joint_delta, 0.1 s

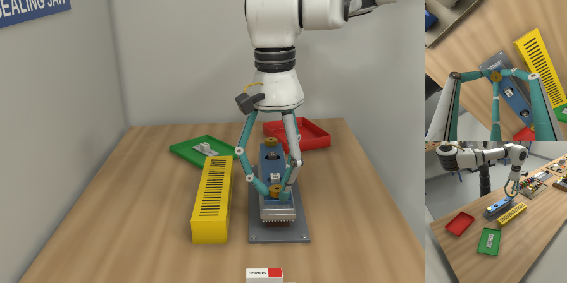R joints 77 38 -85 118 78 -92 141, 505 -90 78, 0 0 -100, 47 -88 0, 23, tips 0 -18 199, 15 9 199, -16 8 199. Torso joints 412. Base. Camera 508 583 429, 13 -92 -36, -99 -12 -7

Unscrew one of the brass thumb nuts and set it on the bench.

R522503476502512517120485t500508498i491494497m510496497 B500500500
